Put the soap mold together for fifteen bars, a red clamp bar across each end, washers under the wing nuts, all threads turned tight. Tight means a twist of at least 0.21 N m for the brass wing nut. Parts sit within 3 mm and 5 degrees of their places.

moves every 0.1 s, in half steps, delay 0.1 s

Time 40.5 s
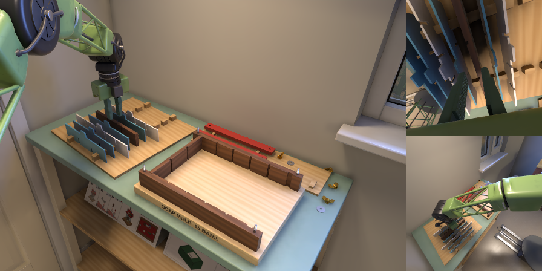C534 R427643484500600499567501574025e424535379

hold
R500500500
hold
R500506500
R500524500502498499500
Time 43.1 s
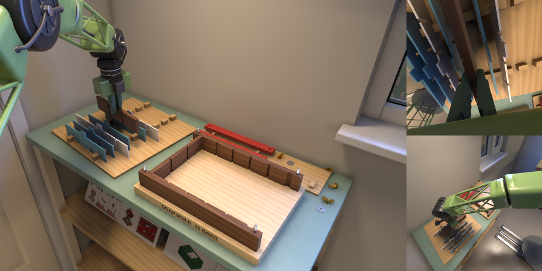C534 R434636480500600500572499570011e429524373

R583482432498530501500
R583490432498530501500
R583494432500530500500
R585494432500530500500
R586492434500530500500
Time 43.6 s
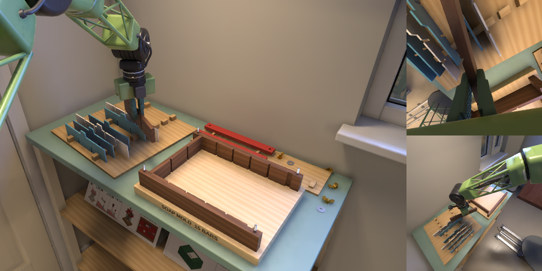C534 R456632462500600501588500547011e442509362

R584494434498530501500
R583494432498530501500
R583494432498530501500
R583492432499530498500
R584494434499528498500
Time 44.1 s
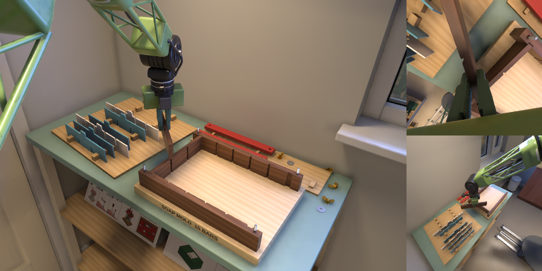C534 R479631444499600500598501521011e455500352

R584494434498528501500
R586494434498530501500
R585494432500530500500
R583494432500530500500
R583494432500530500500
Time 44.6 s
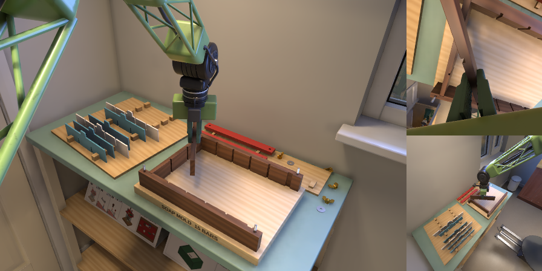C534 R502629426499600500600501494011e469494341

R584496434497530499500
R586494434497530499500
R583492432500530500500
R583494432500530500500
R583494432499530498500
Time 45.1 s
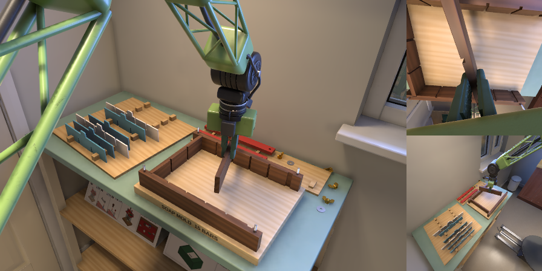C534 R524628408499600500594501466011e482490330

R584496434497530499500
R579496438500528500500
R570500445500524500500
R548514461500518500500
R527526479
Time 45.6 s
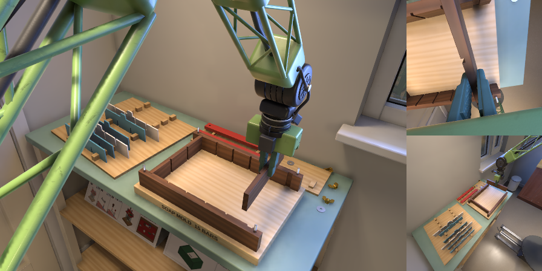C534 R545628392499600500583500444011e493489322

R510534492499504498500
R501532497
R498520501
hold
hold
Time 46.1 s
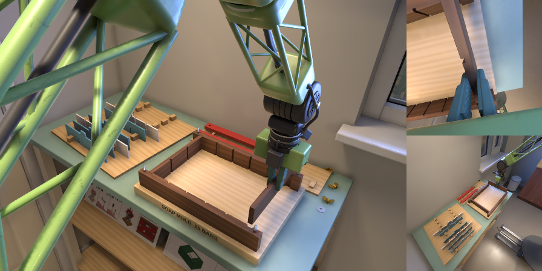C534 R547635390500600500581500441011e495492324

hold
R500500500
hold
R501504502
R501512504499500503500
R499516504
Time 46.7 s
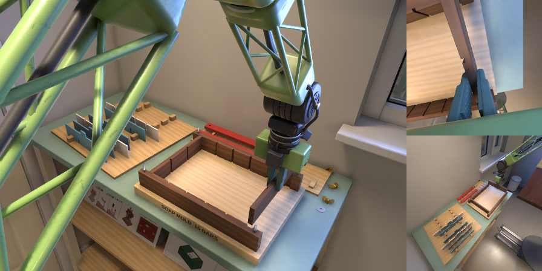C534 R547636390500600499581500441011e496493324

R501516502
R500522500
R499536498
R500546500
R500546500
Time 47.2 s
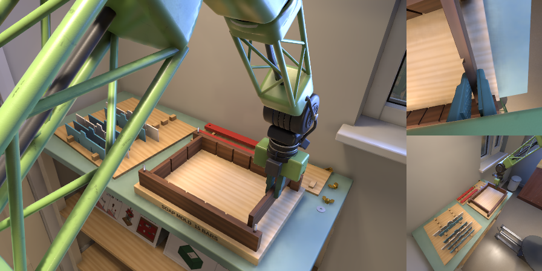C534 R547644391499600499581500441011e498497327

R502538499
R500526500
R500512500
hold
hold
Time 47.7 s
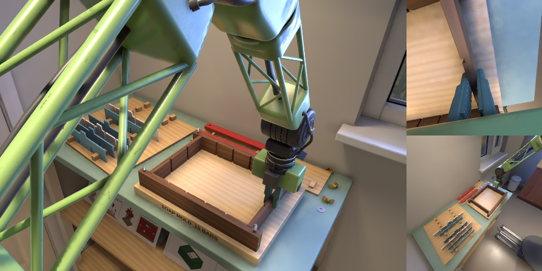C534 R547649390499600499581500441011e500500329

R500504500501498502514
hold
hold
hold
R500484500
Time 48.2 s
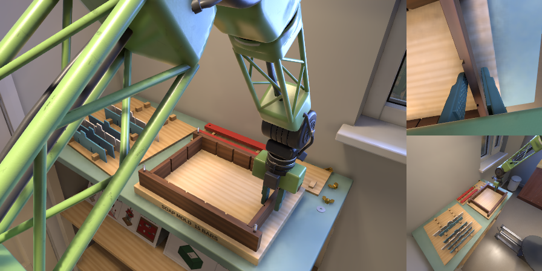C534 R547650390499600500581501442025e500501329

R500460500
R494438506500498500500
R483432518500494500500
R462446538498486501492
R439466558500476500500
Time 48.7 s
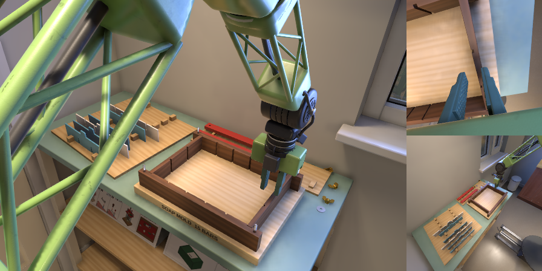C534 R543636394499600499584501446024e494494327

R424488576500470500500
R419498580500468500500
R419502580500468500500
R419502580500470500500
R419504580500470500500
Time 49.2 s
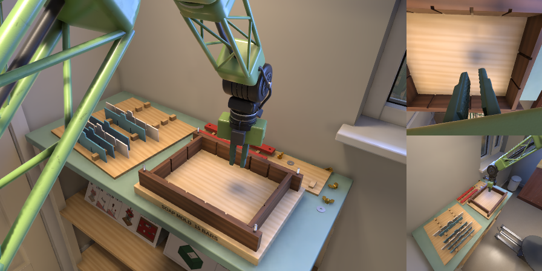C534 R522635415499600499596500472017e480497338

R419504580503468501500
R419504580503468501500
R420502577502468499500
R419502580500468500500
R419502580500470500500
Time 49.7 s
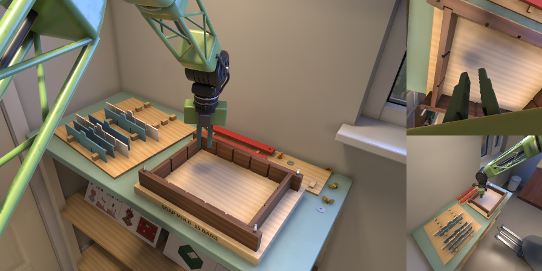C534 R500635436499600499600501502017e467503350

R419504580500470500500
R419502580503468501500
R420504577503468501500
R421504579500468500500
R419502580500468500500
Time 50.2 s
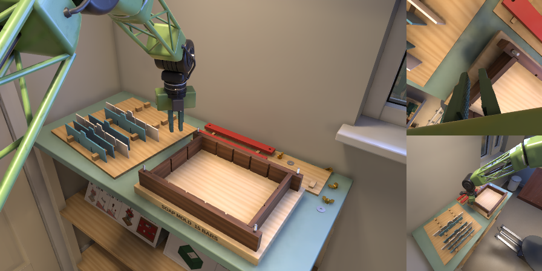C534 R478636457499600499595501530017e454513362

R419504580502470499500
R420504577502470499500
R419502580500468500500
R419504580501468502500
R419504580503468501500
